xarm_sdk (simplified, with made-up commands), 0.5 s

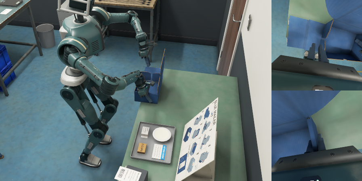R 497 -114 828, 46 1 -89, 1 -100 0, 9. L 429 163 914, 30 -14 -94, 0 -99 15, 12. Base. Camera 710 -1486 2080, -17 74 -65, 98 22 -1
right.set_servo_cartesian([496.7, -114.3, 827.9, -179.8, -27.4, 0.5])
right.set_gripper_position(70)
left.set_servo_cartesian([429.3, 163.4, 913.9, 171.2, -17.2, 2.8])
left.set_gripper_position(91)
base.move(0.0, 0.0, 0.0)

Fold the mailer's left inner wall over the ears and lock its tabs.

right.set_servo_cartesian([499.1, -115.7, 817.7, -179.7, -29.0, 0.0])
right.set_gripper_position(0)
left.set_servo_cartesian([421.6, 193.7, 912.6, 165.5, -13.7, 3.7])
